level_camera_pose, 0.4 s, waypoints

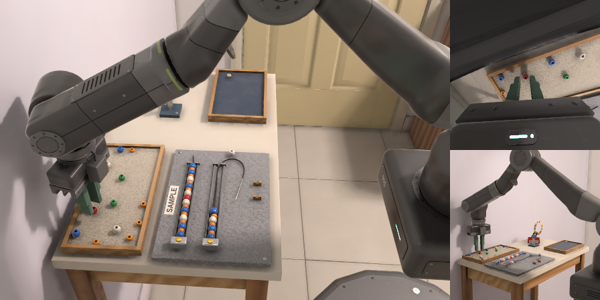R -248 604 547, 0 100 1, 30 -1 95, 20. Base. Camera 637, 0 66 75, 100 0 0
R438651387500600501530499595020 B500500500

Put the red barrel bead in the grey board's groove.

R438656387500600500531500595020
